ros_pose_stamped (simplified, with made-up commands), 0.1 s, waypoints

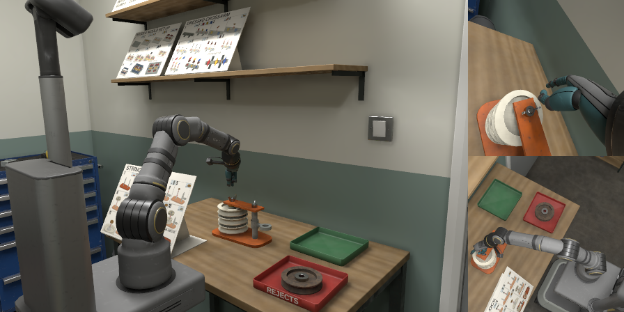R 594 200 189, 0 0 -100, 84 54 0, 0, tips 27 55 92, 21 93 103, 4 34 55. Base. Camera -411 -765 574, 71 68 -18, 68 -73 -2
pose: {position: {x: 0.5942, y: 0.1998, z: 0.1890}, orientation: {x: -0.478, y: -0.878, z: 0.002, w: 0.001}}
gripper: {position: 0.0000}
thumb: {thumb_x: 0.0266, thumb_y: 0.0549, thumb_z: 0.0915}
index: {index_x: 0.0209, index_y: 0.0927, index_z: 0.1026}
middle: {middle_x: 0.0045, middle_y: 0.0338, middle_z: 0.0552}
base: {forward: 0.0000, left: 0.0000, turn_left: 0.000}

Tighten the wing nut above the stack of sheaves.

pose: {position: {x: 0.5946, y: 0.1999, z: 0.1886}, orientation: {x: -0.478, y: -0.878, z: 0.002, w: 0.002}}
gripper: {position: 0.0505}
thumb: {thumb_x: 0.0149, thumb_y: -0.0053, thumb_z: 0.1052}
index: {index_x: 0.0138, index_y: 0.0894, index_z: 0.1041}
middle: {middle_x: 0.0055, middle_y: 0.0359, middle_z: 0.0614}
base: {forward: -0.0004, left: 0.0000, turn_left: 0.000}
